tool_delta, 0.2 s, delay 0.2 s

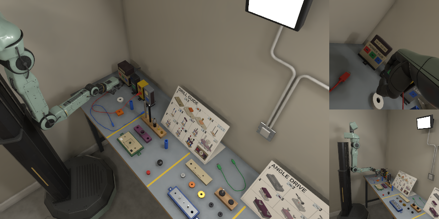R -340 1298 1270, 32 90 29, 54 -42 73, 17, tips 22 31 129, 23 81 130, 8 52 89, -13 48 79. Base. Camera 1379, 0 77 64, 100 0 0

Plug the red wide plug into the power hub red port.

R515498502497502481501t500500500i500500500m500500500r500500500
